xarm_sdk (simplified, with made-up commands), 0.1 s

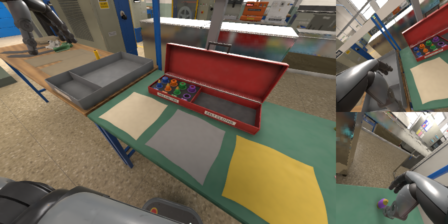R 604 -644 88, -1 0 -100, 65 -76 -1, 48, tips 17 15 123, 26 79 125, 6 79 125, -13 40 67. L 412 445 323, 0 0 -100, -100 0 0, 96, tips 17 13 122, 29 -106 123, 6 -107 125, -18 -107 121. Base. Head 14 46. Camera 128 20 419, 68 17 -72, 25 -97 0
right.set_servo_cartesian([604.1, -644.1, 88.1, -179.6, 0.1, 40.5])
right.set_gripper_position(424)
right.move_thumb(16.9, 14.7, 123.4)
right.move_index(26.4, 78.8, 124.9)
right.move_middle(5.6, 79.3, 124.6)
right.move_ring(-13.1, 40.4, 66.9)
left.set_servo_cartesian([412.3, 444.6, 322.6, 180.0, 0.0, -90.0])
left.set_gripper_position(850)
left.move_thumb(16.9, 12.7, 121.9)
left.move_index(29.1, -106.0, 123.5)
left.move_middle(5.6, -106.9, 124.6)
left.move_ring(-18.0, -107.0, 121.0)
base.move(0.0, 0.0, 0.0)
head.move(14.3, 45.7)

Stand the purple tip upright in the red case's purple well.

right.set_servo_cartesian([604.2, -644.1, 84.0, -179.6, 0.1, 40.5])
right.set_gripper_position(428)
right.move_thumb(17.0, 14.5, 123.4)
right.move_index(26.9, 79.5, 124.9)
right.move_ring(-13.1, 40.5, 66.9)
left.set_servo_cartesian([412.3, 444.7, 322.6, 180.0, 0.0, -90.0])
